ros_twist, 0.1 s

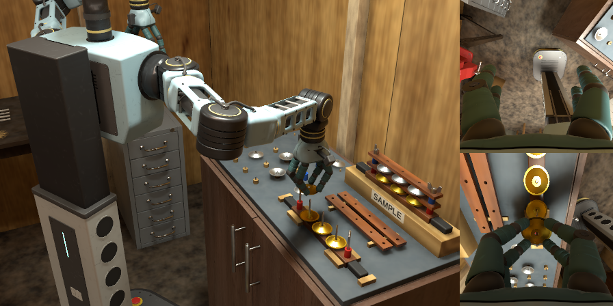R 224 -510 131, 1 1 -100, -86 50 0, 19, tips 19 -17 130, 19 18 131, -19 18 130, -19 -17 130. L 362 172 333, 0 0 -100, 0 -100 0, 112, tips 19 66 131, 19 -66 131, -19 -66 131, -19 66 131. Base. Camera -776 -1010 831, 70 53 -48, 59 -81 -2

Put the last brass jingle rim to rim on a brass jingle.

right_twist: {linear: {x: -0.003, y: -0.004, z: -0.024}, angular: {x: 0.00, y: 0.00, z: 0.00}}
right_gripper: {position: 0.004}
right_thumb: {thumb_x: 0.000, thumb_y: 0.000, thumb_z: 0.000}
right_index: {index_x: 0.000, index_y: 0.000, index_z: 0.000}
right_middle: {middle_x: 0.000, middle_y: 0.000, middle_z: 0.000}
right_ring: {ring_x: 0.000, ring_y: 0.000, ring_z: 0.000}
left_twist: {linear: {x: 0.000, y: 0.000, z: 0.000}, angular: {x: 0.00, y: 0.00, z: 0.00}}
left_gripper: {position: 0.112}
left_thumb: {thumb_x: 0.000, thumb_y: 0.000, thumb_z: 0.000}
left_index: {index_x: 0.000, index_y: 0.000, index_z: 0.000}
left_middle: {middle_x: 0.000, middle_y: 0.000, middle_z: 0.000}
left_ring: {ring_x: 0.000, ring_y: 0.000, ring_z: 0.000}
cmd_vel: {linear: {x: 0.000, y: 0.000}, angular: {z: 0.00}}
